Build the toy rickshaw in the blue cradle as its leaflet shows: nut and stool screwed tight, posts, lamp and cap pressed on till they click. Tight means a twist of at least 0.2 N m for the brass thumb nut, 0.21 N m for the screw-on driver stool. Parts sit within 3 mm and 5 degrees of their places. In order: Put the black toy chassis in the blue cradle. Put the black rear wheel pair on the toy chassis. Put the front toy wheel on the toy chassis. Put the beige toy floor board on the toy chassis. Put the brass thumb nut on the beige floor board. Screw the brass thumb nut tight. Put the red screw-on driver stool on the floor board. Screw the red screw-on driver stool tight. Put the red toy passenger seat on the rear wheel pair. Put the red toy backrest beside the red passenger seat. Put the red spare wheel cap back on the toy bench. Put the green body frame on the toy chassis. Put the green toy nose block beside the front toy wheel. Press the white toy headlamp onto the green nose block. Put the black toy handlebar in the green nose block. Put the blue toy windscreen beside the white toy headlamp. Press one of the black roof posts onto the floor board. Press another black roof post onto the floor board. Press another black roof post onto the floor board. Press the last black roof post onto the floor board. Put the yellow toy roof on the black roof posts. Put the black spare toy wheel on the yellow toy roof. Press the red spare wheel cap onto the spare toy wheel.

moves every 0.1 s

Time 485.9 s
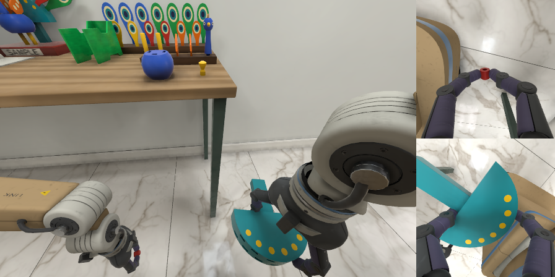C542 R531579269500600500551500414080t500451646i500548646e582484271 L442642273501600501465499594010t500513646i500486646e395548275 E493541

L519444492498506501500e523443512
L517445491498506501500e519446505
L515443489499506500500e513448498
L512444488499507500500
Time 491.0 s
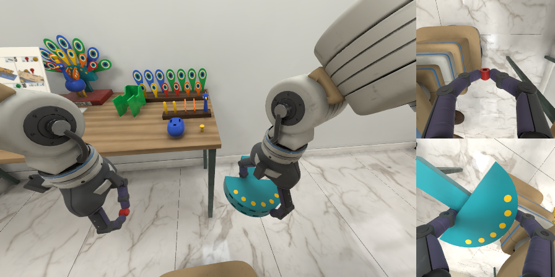C542 R528580290500600501552501414080t500451646i500548646e581502292 L452580282500600501489499599010t500513646i500486646e400507275 E493541

R500476499500500500500e500483500 L500477499e501479497
R500478499e499485501 L500478499e501480498
R500477500e499484501 L500478499500500500500e501479498
R500480499e499485502 L500480499e501480499
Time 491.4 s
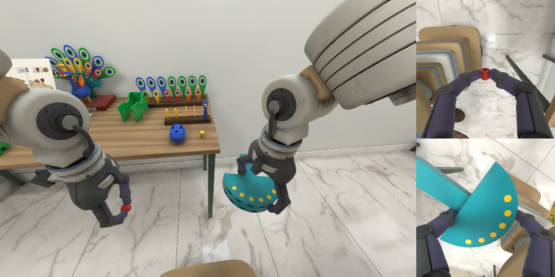C542 R528580292500600501552501414080t500451646i500548646e581504295 L452581284500600501489499599010t500513646i500486646e400507276 E493541

R501485499e499489503 L500485499e501485500
R500489499500500500500e499495504 L500489499e501490500
R500493499e499501504 L500494499499500500500e500495500
hold
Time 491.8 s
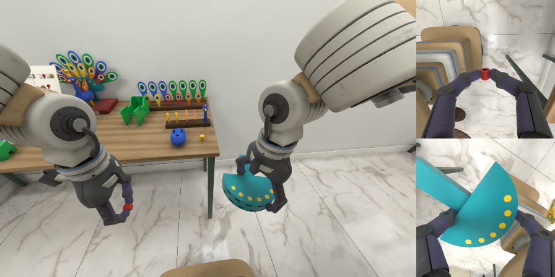C542 R528582293500600501552501414080t500451646i500548646e580506297 L452583285500600500489500599010t500513646i500486646e400507277 E493541

L501498499500500500500
hold
hold
hold
R500496499 L500497499
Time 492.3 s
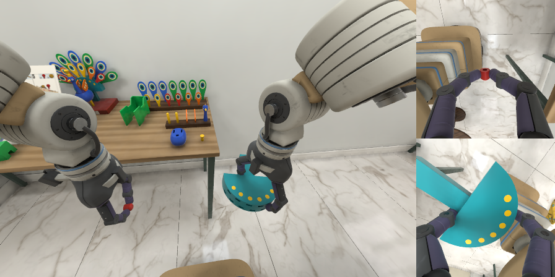C542 R528582293500600501552501414080t500451646i500548646e580506297 L452583285500600500489500599010t500513646i500486646e400507277 E493541

R500493499e500495499 L500493499e499496499
R500487499e500490499 L500488499e500490499
R500482499e500484498 L500483499e500485498
R500478499e500480497 L500479498e500481498
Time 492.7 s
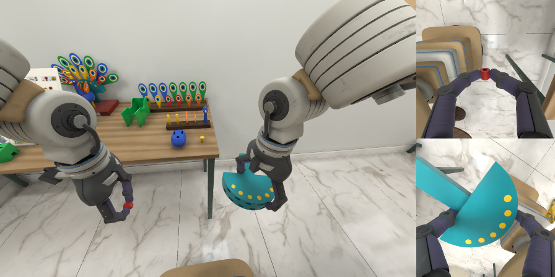C542 R528582294500600501552501414080t500451646i500548646e580506297 L452582286500600500489500599010t500513646i500486646e400507277 E493541

R500474498e500477496 L500474498e500478497
R501471498e500475496 L500471499e501476496
R501472499e500476497 L500473499e501477497
R500474499e500477497 L500475499e501477498
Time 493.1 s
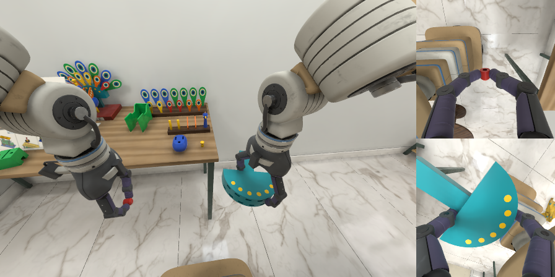C542 R528580296500600501552501414080t500451646i500548646e580505297 L452581288500600500489500599010t500513646i500486646e400506277 E493541

R500475499e500477498 L500475499e501477498
R500476499e500478498 L500477499e501478498
R500477499e500479498 L500478499e501479499
R500476499e499478498 L501477499e501478499
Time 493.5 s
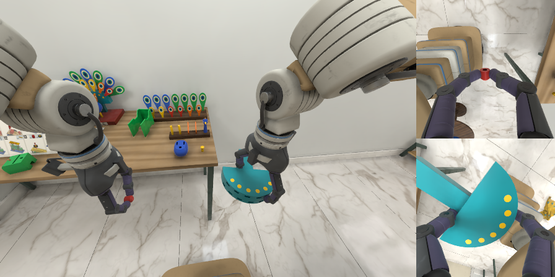C542 R527580297500600501551501414080t500451646i500548646e580505298 L452581289500600500489500599010t500513646i500486646e400506278 E493541

R500476499e500478498 L500476499e501478499
R500475499e500477498 L500475499e501478498
R500476499e500478498 L500477498e500479499
R500478499e500480499 L500479498e501480500
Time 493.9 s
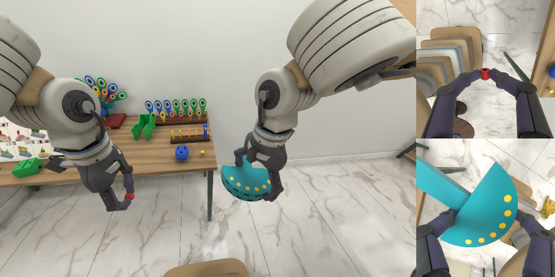C542 R527580299500600501552501414080t500451646i500548646e580505298 L451581290500600500489500599010t500513646i500486646e400506278 E493541

R500477499e500479499 L500478499e501479499
R501476498e500479499 L500477499e501479499
R501475498e500478499 L501476499e501478499
R500476499e499478499 L501476499e501479499
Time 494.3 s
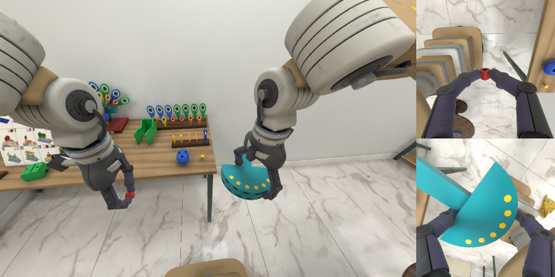C542 R527580300500600501551501414080t500451646i500548646e580505299 L451581291500600500489500599010t500513646i500486646e400506279 E493541

R500478499e499479499 L500478499e500480499
R500478499e499480499 L500479499e500480500
R500477499e500479499 L500478498e500480500
R500476499e499478499 L500477498e500479500
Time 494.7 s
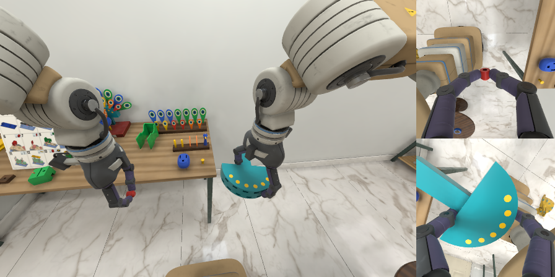C542 R527581301500600501552501414080t500451646i500548646e580505299 L451581292500600500489500599010t500513646i500486646e400506279 E493541

R500477498e499479500 L500477498e500479500
R500478498e499479500 L500478499e501479500
R500482499e499481501 L500482499e501481501
R501487499e499487502 L500488499e500487502
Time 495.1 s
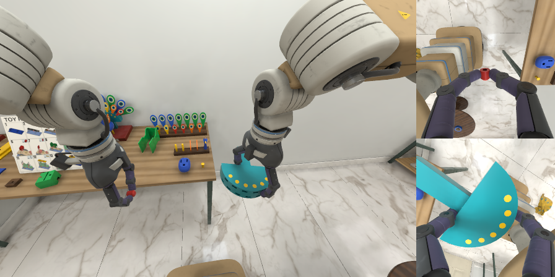C542 R527582301500600501552501414080t500451646i500548646e579506300 L451582293500600500489500599010t500513646i500486646e400507280 E493541

R500492499e500493501 L500493499
hold
hold
hold
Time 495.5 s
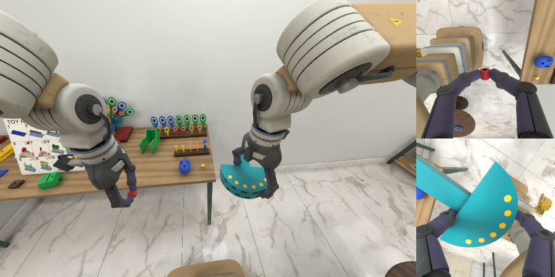C542 R527583301500600501552501414080t500451646i500548646e579506300 L451583293500600500489500599010t500513646i500486646e400507280 E493541

hold
hold
B502504503
B508514512
B516526523
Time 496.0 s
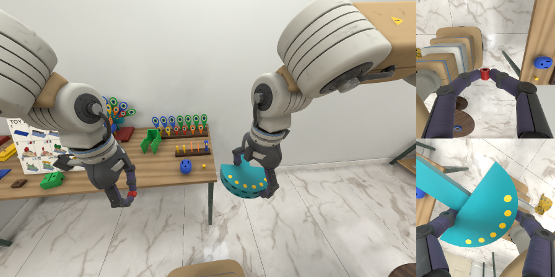C541 R527583302500600501552501414080t500451646i500548646e578506301 L451583293499600500489500599010t500513646i500486646e399507281 E493541

R495498500 B523538533
B528547539
B531552544
B531552544
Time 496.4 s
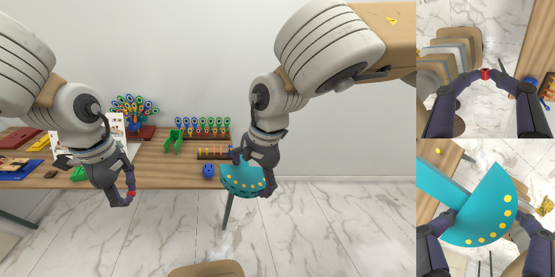C542 R526583301500600501552500414080t500451646i500548646e579506300 L451584293500600500489500599010t500513646i500486646e400507279 E493541

B529549542
R502498497500500500500 B525540535
B519530526
B510516514
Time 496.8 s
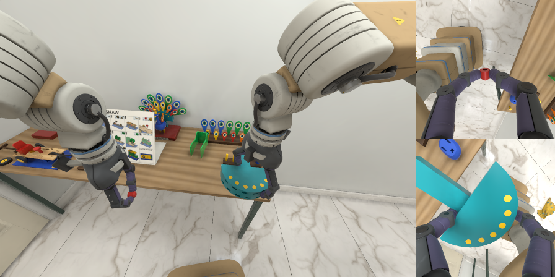C542 R528583301501600500552500414080t500451646i500548646e581506299 L452583293500600500489500599010t500513646i500486646e402507279 E493541

B505506506
B507501505
B514501509
B521501514
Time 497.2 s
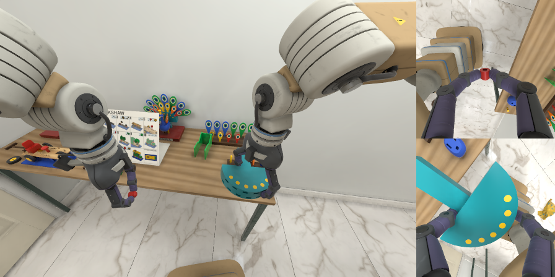C541 R527583302500600501552501414080t500451646i500548646e579506301 L451583293500600500489499599010t500513646i500486646e399507281 E493541

B527502518
B532502522
B537503525
R501497497 B542504528
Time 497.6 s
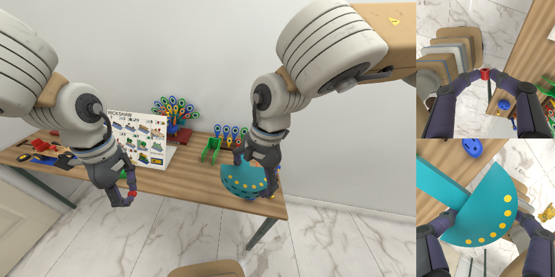C541 R527583302500600500552500414080t500451646i500548646e579506300 L451583293500600500489500599010t500513646i500486646e400507280 E493541

B544504530
B545504530
B546504531
B544505530
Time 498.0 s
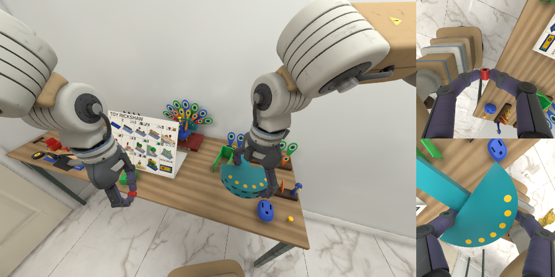C542 R527583301500600500552500414080t500451646i500548646e579506300 L451583293500600500489500599010t500513646i500486646e400507280 E493541

B542504528
B538503525
B533503522
B527503519
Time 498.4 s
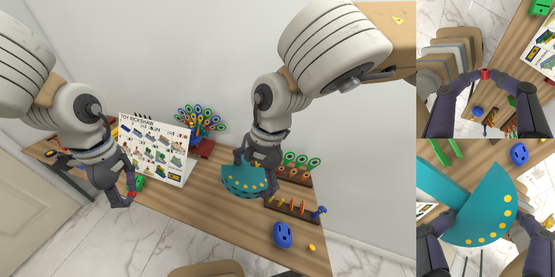C542 R527583301500600500551500414080t500451646i500548646e580506299 L451583293500600500489500599010t500513646i500486646e400507279 E493541

B521502515
B514501509
B507500504
hold
